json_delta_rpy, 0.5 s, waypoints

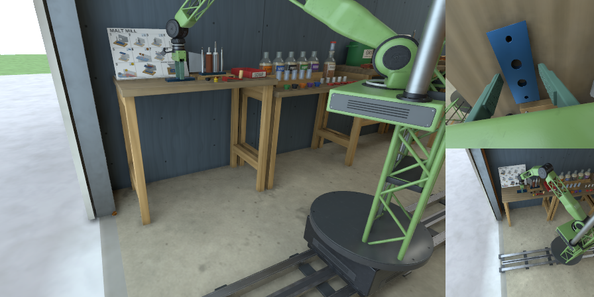R 997 282 818, 0 0 -100, 95 -32 0, 71. Base. Camera -192 1126 1018, 65 -65 -40, -70 -71 1

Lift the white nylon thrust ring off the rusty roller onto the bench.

{"arm": {"position": {"x": -3.0, "y": -20.0, "z": 106.3}, "grip": 0.43}}
